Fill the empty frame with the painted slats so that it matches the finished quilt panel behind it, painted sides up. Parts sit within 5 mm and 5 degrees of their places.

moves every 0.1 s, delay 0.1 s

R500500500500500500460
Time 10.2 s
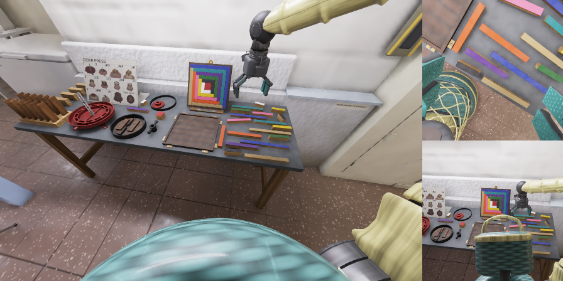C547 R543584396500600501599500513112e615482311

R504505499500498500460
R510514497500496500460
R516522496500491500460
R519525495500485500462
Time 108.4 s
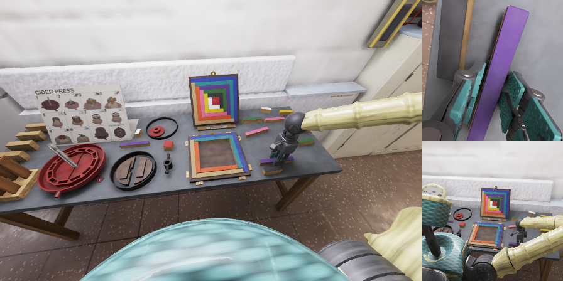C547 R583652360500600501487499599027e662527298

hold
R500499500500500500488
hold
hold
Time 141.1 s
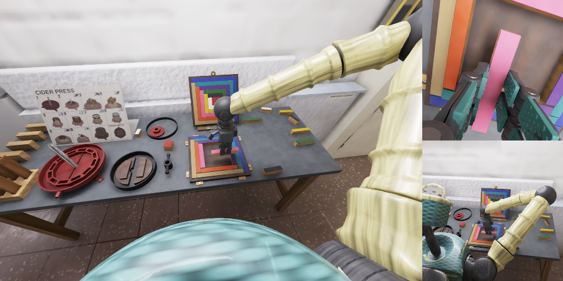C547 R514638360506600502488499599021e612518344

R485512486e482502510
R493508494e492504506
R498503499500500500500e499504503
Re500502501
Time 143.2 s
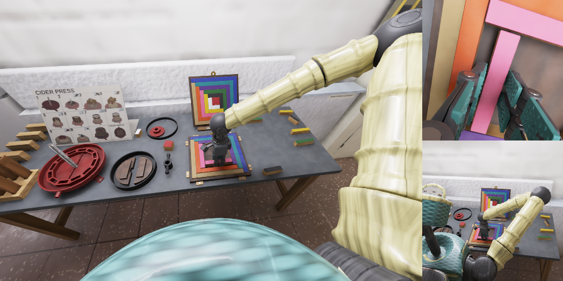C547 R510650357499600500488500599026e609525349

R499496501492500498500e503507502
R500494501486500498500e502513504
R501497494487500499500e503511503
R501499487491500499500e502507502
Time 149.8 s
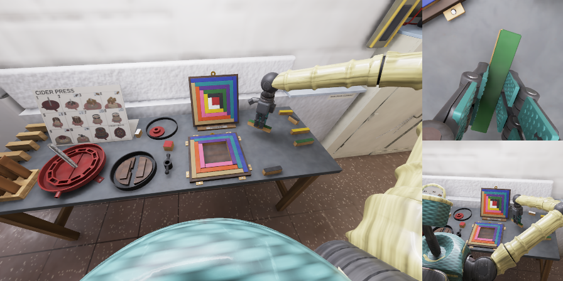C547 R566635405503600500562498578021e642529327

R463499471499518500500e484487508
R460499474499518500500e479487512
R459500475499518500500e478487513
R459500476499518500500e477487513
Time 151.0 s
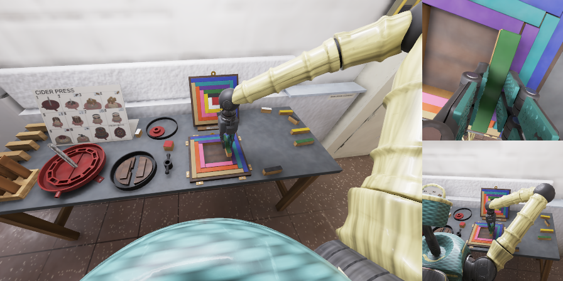C547 R519638374501600495599500514021e611514343

hold
R500499500500500500500
hold
hold
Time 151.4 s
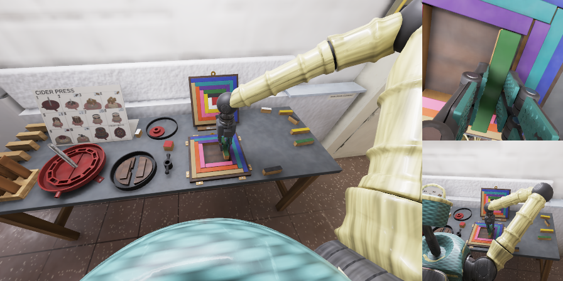C547 R518640373501600495599500513021e610515343

hold
R499505499
R499510499
R499508500
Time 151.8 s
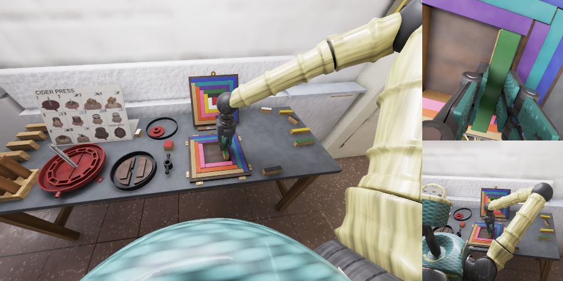C547 R518641373501600495599500513021e609515344

R500503501
R500502501502501501500
R500505500503501501500
R500511498504500500500e498503503
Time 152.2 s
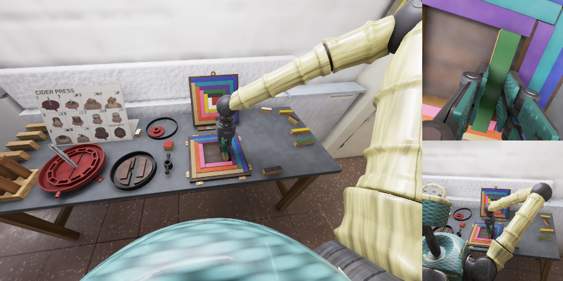C547 R518644374500600497599500512021e609515344

R500516498504500500500
R500513499
R500505500501500500510
R499501500500500500504
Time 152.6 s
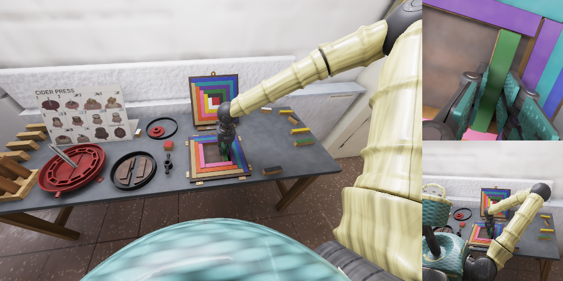C547 R518649373500600501599500512021e608517346

hold
hold
R500498499501500499500
R499495499502500492500
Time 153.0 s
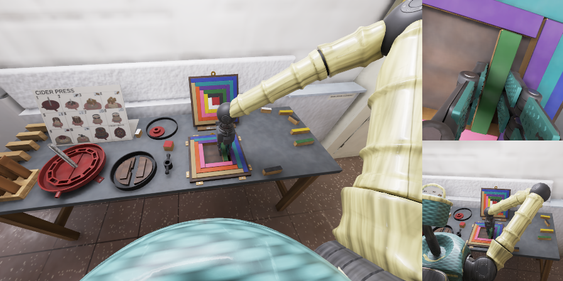C547 R518649373500600501599500512025e607517346

R498493500502500485500
R503496501502500482500e454482507
R511500501502500483500e462488506
R512501501501500489500e478493503
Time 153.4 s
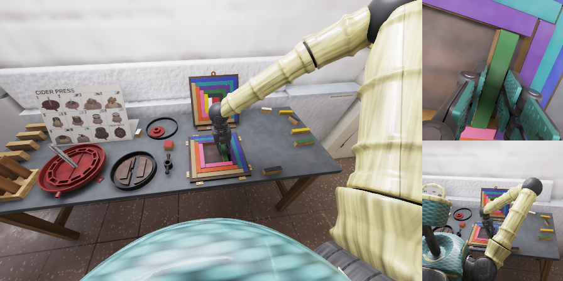C547 R519647373521598504597479512025e591509348

R507500501
hold
hold
hold
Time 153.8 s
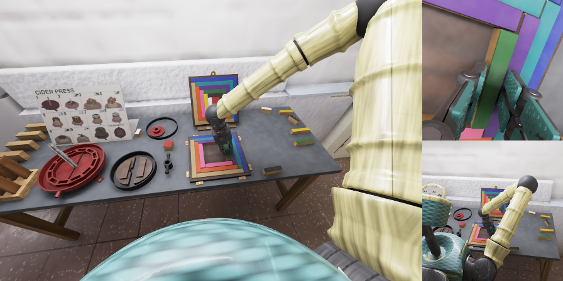C547 R521647374527596504595473511025e589509348

R499498500500500500505
R499495500
R501486500
R506477501500499500500e513488488
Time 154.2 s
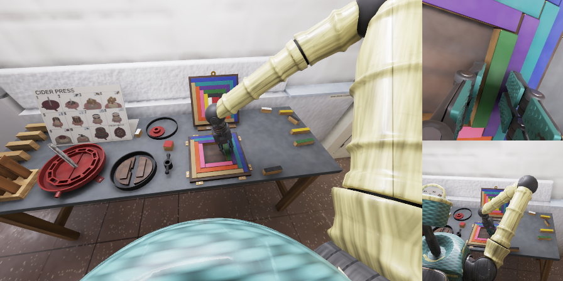C547 R521646373527596504595473512030e589507347

R519474503500494500500e529489482
R532477506500489501500e543493477
R540485507499485503500e551499475
R541491507499483503500e552504475
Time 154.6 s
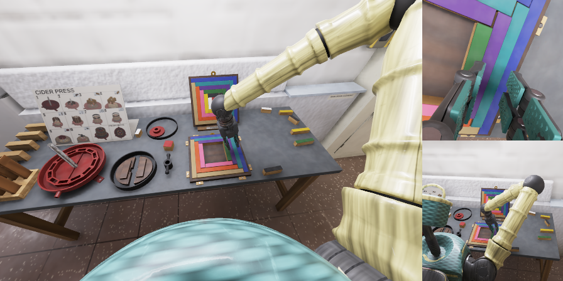C547 R531636375525597507594474523030e606504338

R540495508499482502500e550508476
R541498507499482502500e548511475
R541499507499482502500e548513473
R541500507498482502500e546516472
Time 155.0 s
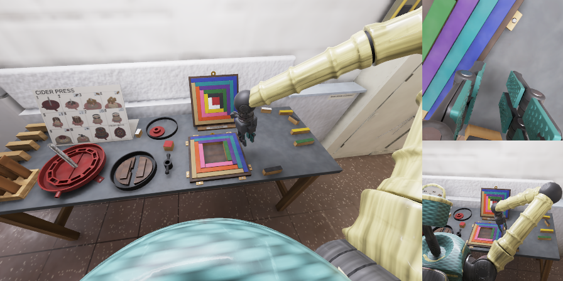C547 R550634378518598511585479548030e629509326

R542500507498482502500e544518471
R541500507498482502500e542519470
R541499507498482501500e539521471
R541500508498482501500e538523470
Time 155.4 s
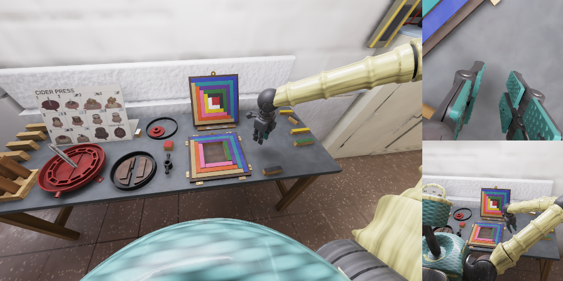C547 R568634382511599512570484570030e648518313

R541500507498482501500e534523470
R541500507498482501500e530523471
R541499507498481501500e528523472
R541499507497482501500e524523475
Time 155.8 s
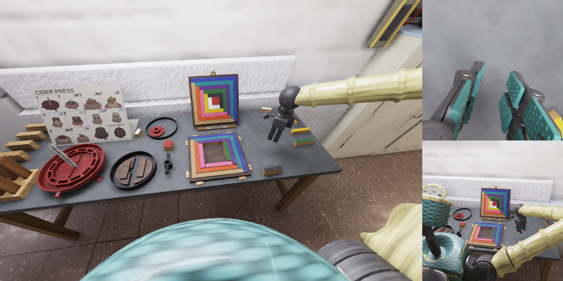C547 R586634385505599511548488587030e662528300

R541500507497482500500e521523477
R541500507497482500500e518523479
R541499507497482500500e516521481
R541501507497482500500e513519484
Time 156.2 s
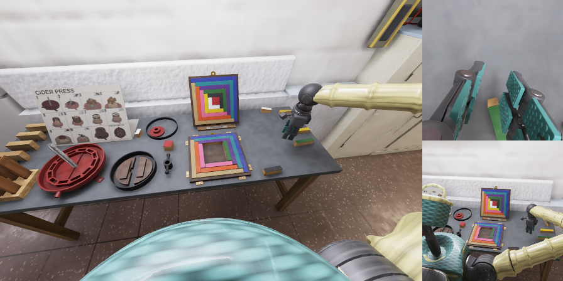C547 R604634388501600507523493597030e670539290

R541502507498482499500e510518487
R540503507497482499500e508516490
R539507506497482499500
R536511506497483499500
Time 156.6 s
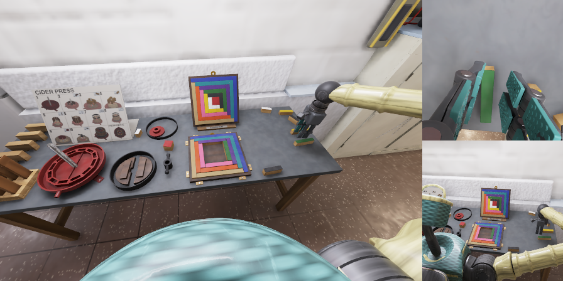C547 R622635391499600503495497600030e674546285

R523515504498487499500
R509516502499493499500
R501511500500497499500
R499502500
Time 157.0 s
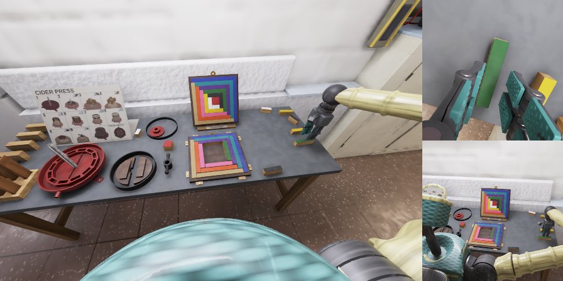C547 R631642392499600500479500598030e674548286

hold
hold
hold
hold
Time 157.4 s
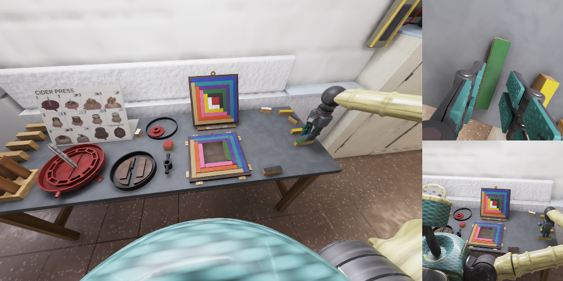C547 R631642392500600501479499598030e674548286

R500509499
R500518498
R500519498e500506504
R500515499e500506504
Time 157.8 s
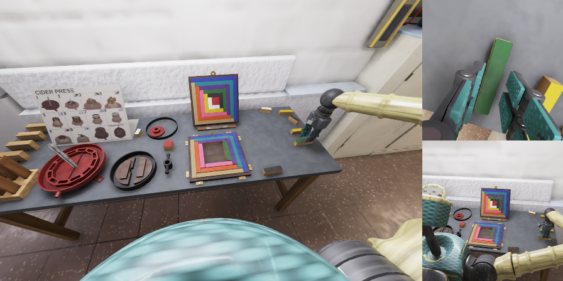C547 R631647392500600500479500598030e674549287

R499509499
R499502500
hold
R499498500500500500497
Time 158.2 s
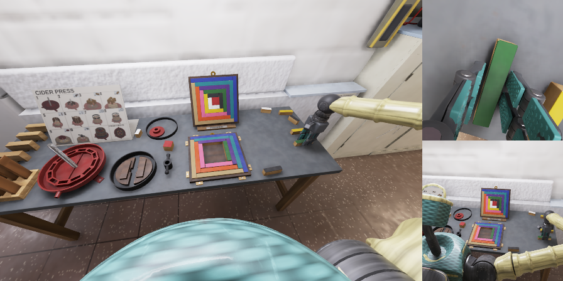C547 R631651392500600501479499598030e674550288

hold
hold
R500500499500500499488
hold
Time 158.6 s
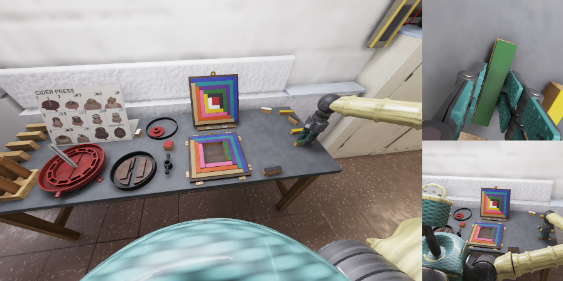C547 R631651392500600500479499598024e674549288

hold
hold
R499497500500500500492
R497487500
